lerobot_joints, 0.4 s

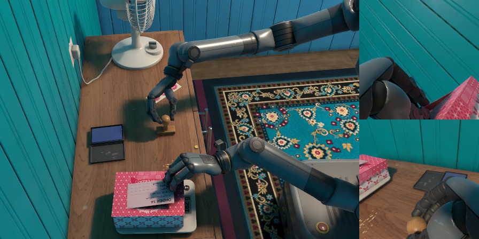R joints 48 25 -27 63 76 -56 12, 715 -58 668, -22 63 -74, 95 31 -2, 23, tips 17 27 123, 25 67 125, 6 67 124, -14 61 121. L joints 12 14 -15 102 123 46 -120, 695 212 703, 75 36 -55, -54 -14 -83, 0, tips 18 -37 124, 24 -52 125, 6 -52 124, -13 -49 121. Torso joints 417. Camera 660 836 1616, 1 -68 -73, -100 0 -1
{"right_j1.pos": 47.6, "right_j2.pos": 25.1, "right_j3.pos": -27.0, "right_j4.pos": 63.2, "right_j5.pos": 76.3, "right_j6.pos": -56.3, "right_j7.pos": 12.2, "right_grip.pos": 24, "right_thumb_x.pos": 16.5, "right_thumb_y.pos": 27.4, "right_thumb_z.pos": 123.5, "right_index_x.pos": 25.4, "right_index_y.pos": 67.2, "right_index_z.pos": 124.8, "right_middle_x.pos": 5.6, "right_middle_y.pos": 67.0, "right_middle_z.pos": 124.0, "right_ring_x.pos": -13.9, "right_ring_y.pos": 61.5, "right_ring_z.pos": 121.3, "left_j1.pos": 12.4, "left_j2.pos": 13.9, "left_j3.pos": -15.0, "left_j4.pos": 102.1, "left_j5.pos": 122.7, "left_j6.pos": 45.9, "left_j7.pos": -119.5, "left_grip.pos": 0, "left_thumb_x.pos": 17.6, "left_thumb_y.pos": -37.0, "left_thumb_z.pos": 123.6, "left_index_x.pos": 23.9, "left_index_y.pos": -52.3, "left_index_z.pos": 125.1, "left_middle_x.pos": 5.6, "left_middle_y.pos": -51.6, "left_middle_z.pos": 123.5, "left_ring_x.pos": -12.7, "left_ring_y.pos": -48.6, "left_ring_z.pos": 121.0, "t1.pos": 417.5}

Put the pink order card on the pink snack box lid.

{"right_j1.pos": 47.6, "right_j2.pos": 25.0, "right_j3.pos": -26.9, "right_j4.pos": 63.1, "right_j5.pos": 76.3, "right_j6.pos": -56.3, "right_j7.pos": 12.1, "right_grip.pos": 9, "right_thumb_x.pos": 17.1, "right_thumb_y.pos": 39.1, "right_thumb_z.pos": 120.6, "right_index_x.pos": 25.3, "right_index_y.pos": 60.3, "right_index_z.pos": 123.0, "right_middle_x.pos": 5.6, "right_middle_y.pos": 63.0, "right_middle_z.pos": 122.8, "right_ring_x.pos": -14.0, "right_ring_y.pos": 61.4, "right_ring_z.pos": 121.3, "left_j1.pos": 13.9, "left_j2.pos": 12.3, "left_j3.pos": -14.3, "left_j4.pos": 101.6, "left_j5.pos": 124.6, "left_j6.pos": 49.5, "left_j7.pos": -122.6, "left_grip.pos": 0, "left_thumb_x.pos": 17.6, "left_thumb_y.pos": -40.5, "left_thumb_z.pos": 122.6, "left_index_x.pos": 23.9, "left_index_y.pos": -49.8, "left_index_z.pos": 124.6, "left_middle_x.pos": 5.6, "left_middle_y.pos": -50.6, "left_middle_z.pos": 123.0, "left_ring_x.pos": -13.1, "left_ring_y.pos": -47.9, "left_ring_z.pos": 121.0, "t1.pos": 417.4}
